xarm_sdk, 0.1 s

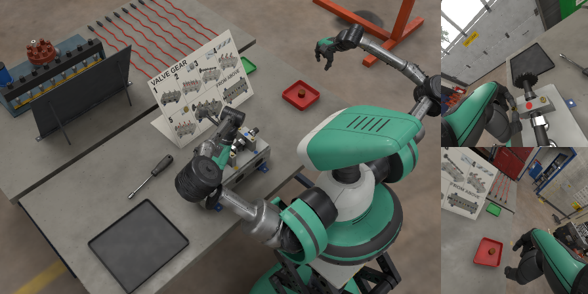R 472 -400 250, 0 0 -100, 97 -25 0, 23, tips 15 21 125, 15 73 125, 6 44 74, -10 40 66, -21 39 59. L 414 193 156, 0 0 -100, 27 -96 0, 2, tips 17 -34 107, 19 -57 109, 6 -44 74, -10 -40 66, -21 -39 59. Base. Camera -263 698 1404, 47 -38 -80, -65 -76 -2
right.set_servo_cartesian([472.2, -400.0, 250.4, -179.9, 0.1, 75.4])
right.set_gripper_position(202)
right.move_thumb(14.9, 20.6, 124.7)
right.move_index(15.0, 73.2, 125.1)
right.move_middle(5.8, 43.5, 74.3)
right.move_ring(-9.6, 40.2, 65.6)
right.move_little(-21.3, 38.9, 59.4)
left.set_servo_cartesian([414.1, 193.0, 155.8, -180.0, -0.1, 15.8])
left.set_gripper_position(16)
left.move_thumb(17.5, -33.7, 106.7)
left.move_index(18.7, -57.3, 108.8)
left.move_middle(5.8, -43.5, 74.3)
left.move_ring(-9.7, -40.3, 65.7)
left.move_little(-21.1, -39.0, 59.3)
base.move(0.0, 0.0, 0.0)

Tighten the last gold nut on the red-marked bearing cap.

right.set_servo_cartesian([472.1, -399.3, 250.2, -179.9, 0.1, 75.4])
right.set_gripper_position(200)
right.move_thumb(15.0, 20.6, 124.7)
right.move_index(15.0, 73.4, 125.2)
right.move_middle(5.7, 43.6, 74.5)
right.move_ring(-9.7, 40.2, 65.1)
right.move_little(-20.7, 39.2, 59.6)
left.set_servo_cartesian([414.2, 193.0, 156.4, -179.6, 0.2, 26.3])
left.set_gripper_position(10)
left.move_thumb(17.4, -34.7, 105.7)
left.move_index(18.7, -55.3, 106.8)
left.move_middle(5.8, -43.5, 73.3)
left.move_little(-20.9, -39.0, 59.4)
base.move(-0.1, 0.2, 0.0)
